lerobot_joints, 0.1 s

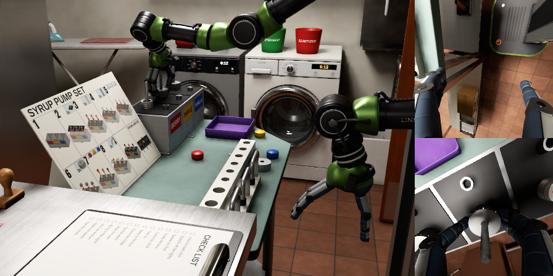R joints 7 48 48 -39 -104 -82, 703 -359 959, 1 1 -100, 37 93 1, 44, tips 0 -31 144, 12 30 146, -12 30 146. L joints -4 -53 138 1 -110 2, 130 219 846, 25 0 -97, -97 3 -25, 126, tips 0 75 145, 12 -74 147, -12 -74 147. Torso joints 661. Base. Camera 181 1076 1340, 23 -91 -34, -97 -24 -1
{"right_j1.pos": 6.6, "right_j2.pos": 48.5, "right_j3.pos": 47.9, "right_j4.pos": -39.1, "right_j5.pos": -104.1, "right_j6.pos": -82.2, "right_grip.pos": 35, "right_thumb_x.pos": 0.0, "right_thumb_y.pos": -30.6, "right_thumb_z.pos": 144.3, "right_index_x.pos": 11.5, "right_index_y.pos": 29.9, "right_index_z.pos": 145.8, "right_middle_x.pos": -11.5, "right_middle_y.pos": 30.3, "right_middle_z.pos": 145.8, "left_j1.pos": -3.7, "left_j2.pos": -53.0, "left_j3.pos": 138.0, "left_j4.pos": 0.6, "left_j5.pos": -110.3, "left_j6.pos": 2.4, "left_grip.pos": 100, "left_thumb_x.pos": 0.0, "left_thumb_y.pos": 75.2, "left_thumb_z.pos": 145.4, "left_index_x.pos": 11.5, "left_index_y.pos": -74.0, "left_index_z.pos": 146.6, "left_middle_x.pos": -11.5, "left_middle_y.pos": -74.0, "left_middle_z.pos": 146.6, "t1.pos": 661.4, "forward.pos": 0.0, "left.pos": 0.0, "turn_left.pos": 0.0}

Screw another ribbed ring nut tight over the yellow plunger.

{"right_j1.pos": 6.5, "right_j2.pos": 48.8, "right_j3.pos": 47.5, "right_j4.pos": -39.7, "right_j5.pos": -105.2, "right_j6.pos": -81.1, "right_grip.pos": 36, "right_thumb_x.pos": 0.0, "right_thumb_y.pos": -31.6, "right_thumb_z.pos": 144.3, "right_index_x.pos": 11.5, "right_index_y.pos": 31.9, "right_index_z.pos": 145.8, "right_middle_x.pos": -11.5, "right_middle_y.pos": 32.3, "right_middle_z.pos": 145.8, "left_j1.pos": -3.9, "left_j2.pos": -53.0, "left_j3.pos": 138.0, "left_j4.pos": 0.7, "left_j5.pos": -110.3, "left_j6.pos": 2.5, "left_grip.pos": 100, "left_thumb_x.pos": 0.0, "left_thumb_y.pos": 75.2, "left_thumb_z.pos": 145.4, "left_index_x.pos": 11.5, "left_index_y.pos": -74.1, "left_index_z.pos": 146.5, "left_middle_x.pos": -11.5, "left_middle_y.pos": -74.1, "left_middle_z.pos": 146.5, "t1.pos": 661.2, "forward.pos": 0.1, "left.pos": 0.1, "turn_left.pos": 0.0}
